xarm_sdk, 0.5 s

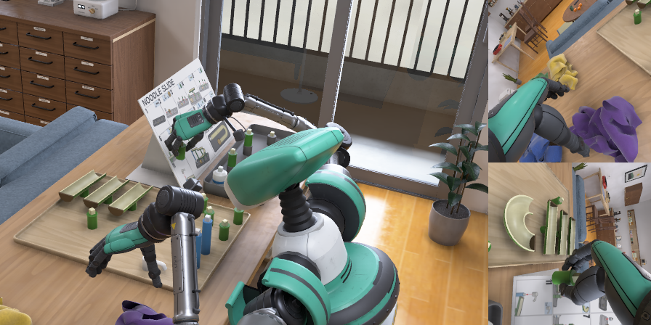R 565 -320 150, 40 -31 -86, 64 77 1, 20, tips 15 27 124, 24 61 125, 6 62 125, -10 43 56, -22 42 50. L 397 289 206, 0 0 -100, -100 0 0, 96, tips 15 12 123, 21 -106 124, 4 -106 125, -13 -107 122, -28 -104 102. Base. Camera -65 1146 975, 25 -84 -47, -94 -33 9
right.set_servo_cartesian([564.9, -319.8, 149.8, 179.1, 30.5, 140.1])
right.set_gripper_position(175)
right.move_thumb(14.6, 26.7, 124.1)
right.move_index(24.1, 61.3, 125.4)
right.move_middle(5.6, 61.5, 124.9)
right.move_ring(-10.4, 42.9, 55.6)
right.move_little(-22.0, 41.7, 50.5)
left.set_servo_cartesian([397.5, 289.1, 206.2, 179.9, -0.1, -90.0])
left.set_gripper_position(850)
left.move_thumb(15.1, 12.0, 123.1)
left.move_index(21.1, -105.7, 124.2)
left.move_middle(4.0, -106.2, 125.3)
left.move_ring(-12.5, -106.9, 121.5)
left.move_little(-28.1, -104.4, 102.2)
base.move(0.0, 0.0, 0.0)

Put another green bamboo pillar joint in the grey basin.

right.set_servo_cartesian([508.2, -439.6, 145.6, 179.9, 30.4, 134.4])
right.set_gripper_position(45)
right.move_thumb(16.2, 44.0, 119.5)
right.move_index(22.4, 51.7, 122.4)
right.move_middle(5.5, 54.1, 122.0)
right.move_ring(-10.6, 43.2, 55.6)
right.move_little(-21.4, 40.8, 50.9)
left.set_servo_cartesian([397.2, 289.1, 206.2, 180.0, 0.0, -90.0])
base.move(-0.1, 0.2, 0.0)
